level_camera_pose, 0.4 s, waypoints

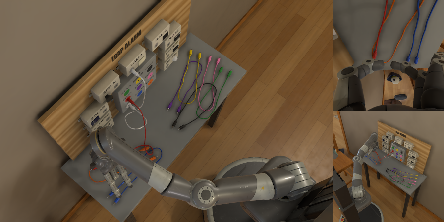R -217 1418 325, -12 98 -13, 69 -1 -72, 15, tips 0 -23 157, 30 120 161, 0 15 158, -30 122 160. Base. Camera 1490, 2 92 38, 100 -3 0
R446854331488598487569499428015t500500500i500500500m500500500r500500500 B500500500

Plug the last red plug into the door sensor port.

R435860334480597486559500419020t500500502i500505495m500505502r500504496
